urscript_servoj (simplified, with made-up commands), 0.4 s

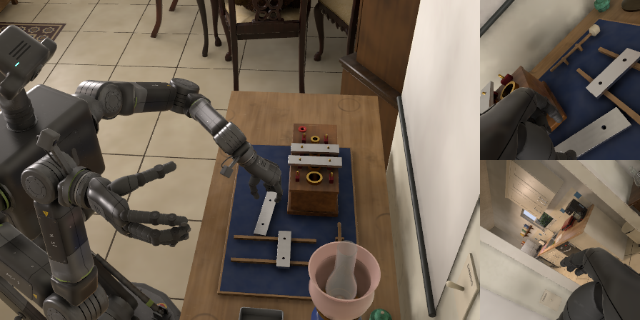R joints 75 6 -10 114 8 -97 106, 543 -138 629, 74 67 2, 67 -74 -8, 96, tips 15 -12 123, 21 106 124, 4 106 125, -13 107 122, -28 104 102. L joints 14 60 -19 117 35 -74 48, 441 368 85, 0 1 -100, -97 -23 0, 28, tips 15 -17 124, 15 -76 125, 6 -44 75, -10 -40 66, -22 -39 60. Torso joints 301. Base. Camera 932 -575 1233, -38 62 -68, 87 48 -5
right: servoj([1.3053, 0.1027, -0.1808, 1.9873, 0.1358, -1.6868, 1.8576])
right: rq_move(0)
right: set_thumb([0.015, -0.012, 0.123])
right: set_index([0.021, 0.106, 0.124])
right: set_middle([0.004, 0.106, 0.125])
right: set_ring([-0.013, 0.107, 0.122])
right: set_little([-0.028, 0.104, 0.102])
left: servoj([0.2492, 1.0557, -0.3244, 2.0469, 0.6102, -1.2842, 0.8370])
left: rq_move(181)
left: set_thumb([0.015, -0.017, 0.124])
left: set_index([0.015, -0.076, 0.125])
left: set_middle([0.006, -0.044, 0.075])
left: set_ring([-0.010, -0.040, 0.066])
left: set_little([-0.022, -0.039, 0.060])
set_torso([0.301])
set_base([0.000, 0.000, 0.0000])

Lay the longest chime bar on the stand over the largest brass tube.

left: servoj([0.1960, 1.0117, -0.3548, 1.9919, 0.5279, -1.2022, 0.8443])
left: set_middle([0.006, -0.044, 0.074])
left: set_little([-0.021, -0.039, 0.060])
set_base([0.000, 0.000, 0.0005])
